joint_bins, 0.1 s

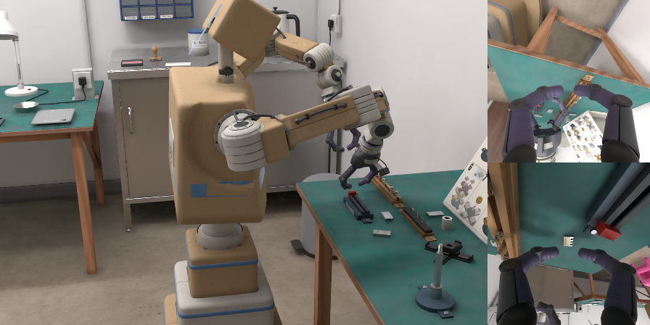R joints 105 -13 -112 59 -52 35 -27, 410 85 23, -14 36 -92, -93 -36 0, 27, tips 0 -22 130, 0 21 130. L joints 125 46 -123 109 -50 20 -1, 431 232 80, 14 -37 -92, 93 37 0, 13, tips 0 15 130, 0 -15 131. Torso joints 385. Base. Camera -156 -1520 729, 14 93 -35, 99 -16 -2

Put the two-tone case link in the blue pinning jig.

126 128 127 127 129 127 128 55 128 128 128 128 128 128 128 128 128 128 128 128 128 28 128 128 128 128 128 128 128 128 128 128
